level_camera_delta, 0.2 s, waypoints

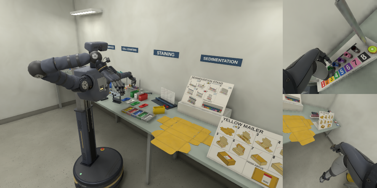R -154 325 883, 0 100 0, 94 0 -34, 96, tips 15 -12 123, 21 106 124, 4 106 125, -13 107 122, -28 104 102. L -106 715 2212, -16 98 15, -68 0 -73, 13, tips 15 -27 124, 16 -67 125, 6 -44 74, -10 -40 66, -21 -39 59. Base. Camera 777, 1 36 93, 100 -2 0

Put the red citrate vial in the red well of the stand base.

R500500500t500500500 L501468495499500499501t500500500i500500500m500500500r500499499l500500500 B500500501
